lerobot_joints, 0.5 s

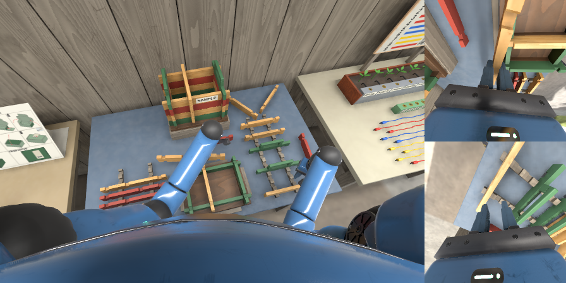R joints 32 -6 106 0 -100 1, 348 -384 116, 0 0 -100, 55 84 0, 29. L joints -31 9 94 -14 -111 118, 433 61 152, 0 27 -96, -100 -1 0, 14. Torso joints 800. Base. Head 0 62. Camera 95 0 927, 47 0 -88, 0 -100 0
{"right_j1.pos": 32.1, "right_j2.pos": -6.1, "right_j3.pos": 106.3, "right_j4.pos": -0.1, "right_j5.pos": -100.5, "right_j6.pos": 1.1, "right_grip.pos": 30, "left_j1.pos": -31.3, "left_j2.pos": 9.3, "left_j3.pos": 93.7, "left_j4.pos": -14.2, "left_j5.pos": -110.7, "left_j6.pos": 118.0, "left_grip.pos": 14, "t1.pos": 800.0, "forward.pos": 0.0, "left.pos": 0.0, "turn_left.pos": 0.0, "pan.pos": 0.1, "tilt.pos": 62.0}

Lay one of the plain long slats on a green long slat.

{"right_j1.pos": 31.9, "right_j2.pos": -6.2, "right_j3.pos": 106.5, "right_j4.pos": -0.3, "right_j5.pos": -100.4, "right_j6.pos": 1.2, "right_grip.pos": 30, "left_j1.pos": -40.4, "left_j2.pos": 17.7, "left_j3.pos": 79.8, "left_j4.pos": -11.2, "left_j5.pos": -111.5, "left_j6.pos": 140.7, "left_grip.pos": 0, "t1.pos": 800.0, "forward.pos": -0.1, "left.pos": 0.0, "turn_left.pos": 0.0, "pan.pos": 0.0, "tilt.pos": 62.0}
